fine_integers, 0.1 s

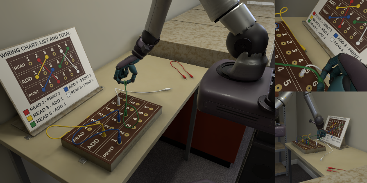R 500 23 118, -12 18 -98, 85 53 -1, 1, tips 18 35 106, 19 58 108, 7 45 63, -10 42 56, -22 42 51. Base. Camera 4 734 612, 44 -73 -52, -85 -52 0
50048,2317,11780,-14314,-25709,-1455,116,1774,3524,10590,1874,5762,10814,652,4519,6254,-994,4229,5618,-2161,4172,5110,0,0,0

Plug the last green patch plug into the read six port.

50778,1928,10014,-13621,-23985,-2778,13,1895,5066,9722,2155,4259,9830,654,4521,6245,-1040,4179,5668,-2122,4172,5109,0,-7,0
